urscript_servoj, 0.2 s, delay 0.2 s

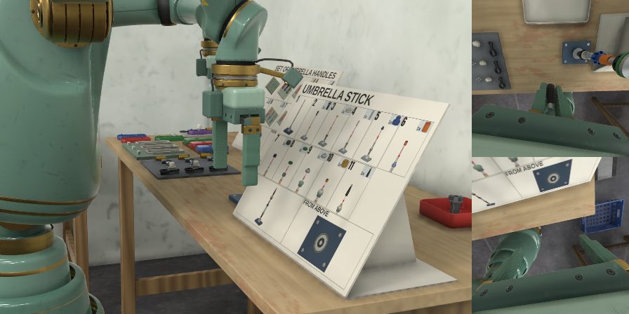R joints 13 130 -32 140 113 -49 46, 291 -407 161, 0 0 -100, 0 -100 0, 110. L joints 108 21 -95 112 -118 102 43, 422 37 189, 1 -1 -100, -27 -96 1, 16. Torso joints 253. Base. Camera -28 -1226 353, 36 91 -19, 93 -36 1
servoj([0.2227, 2.2748, -0.5650, 2.4486, 1.9660, -0.8488, 0.8033]) # right
rq_move(0) # right
servoj([1.8789, 0.3675, -1.6648, 1.9466, -2.0536, 1.7751, 0.7510]) # left
rq_move(217) # left
set_torso([0.253])
set_base([0.000, 0.000, 0.0000])

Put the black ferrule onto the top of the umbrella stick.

servoj([1.9583, 0.2729, -1.5788, 1.8045, -1.9996, 1.8976, 0.9683]) # left
rq_move(235) # left
set_base([0.000, 0.000, 0.0001])
